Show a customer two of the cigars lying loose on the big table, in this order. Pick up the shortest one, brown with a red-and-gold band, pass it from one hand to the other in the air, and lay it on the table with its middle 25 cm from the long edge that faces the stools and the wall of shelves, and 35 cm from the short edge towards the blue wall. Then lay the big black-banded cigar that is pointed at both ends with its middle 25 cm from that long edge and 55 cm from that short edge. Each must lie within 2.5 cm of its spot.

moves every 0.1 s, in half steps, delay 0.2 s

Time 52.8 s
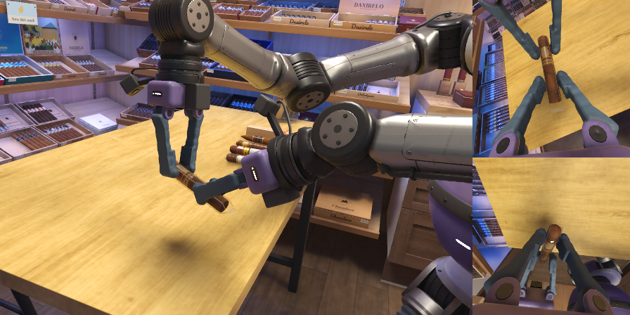C519 R483550378504599486557510582021e535520439 L494553370428554543556510582021e594507295

L500500500500502500525
hold
hold
hold
hold
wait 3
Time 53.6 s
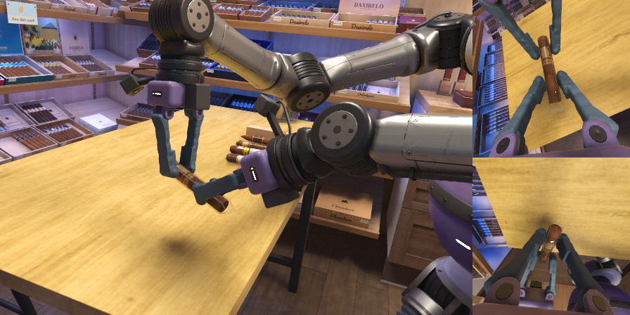C519 R483550378504599486557510582021e535520439 L494553370428554544557510582021e594507295

hold
hold
R498502508498506500500 L508494494
R489504526496514498500 L520482487
R481508543494524496500 L535470477
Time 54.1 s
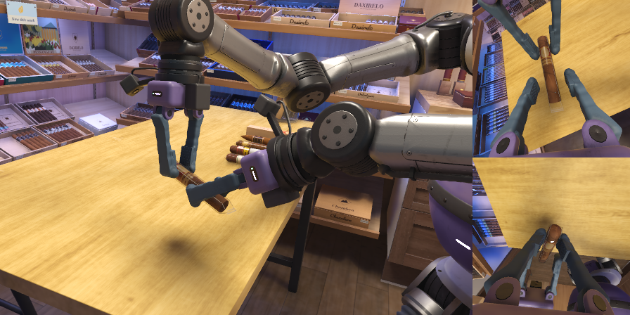C519 R482550379503599485558510581021e535520440 L495553369428554544557510581046e594507294

R476510557494532496500 L549462470
R474510563494536496500 L547460472
R472510565494536494500 L535460479
R472512565492536494500 L520472489500500500500
R472512565492538496500 L508490496
